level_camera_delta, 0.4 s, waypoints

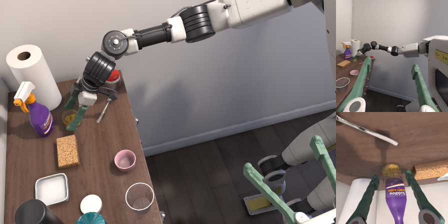R -346 868 624, -55 82 -16, 28 0 -96, 82. L 213 502 266, -33 7 94, 93 -15 33, 124. Camera 905, 0 80 60, 100 0 0

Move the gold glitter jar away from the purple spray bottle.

R496511498500500501500 L500500500
